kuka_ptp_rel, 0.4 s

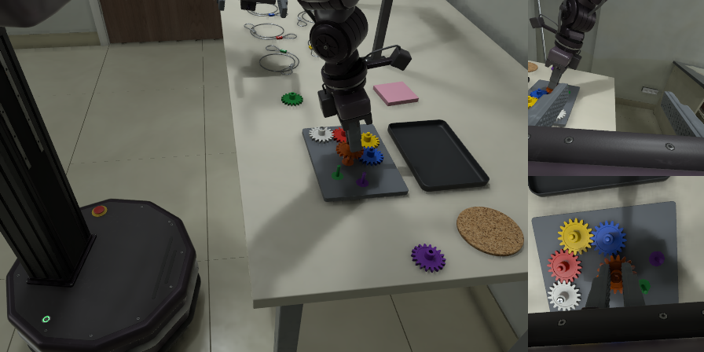R joints 95 14 -120 69 -54 3 -42, 625 -77 61, 26 5 -97, 18 -98 0, 13. L joints 24 79 -54 113 -8 48 -119, 426 139 208, 15 -99 -7, -98 -16 14, 110. Torso joints 675. Camera 506 -678 521, -5 73 -68, 100 8 1

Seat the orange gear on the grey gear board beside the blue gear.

R: PTP_REL {A1 -1.11, A2 -0.35, A3 -0.37, A4 -0.94, A5 0.84, A6 -0.33, A7 -0.36}
R: GRIP(0.0)
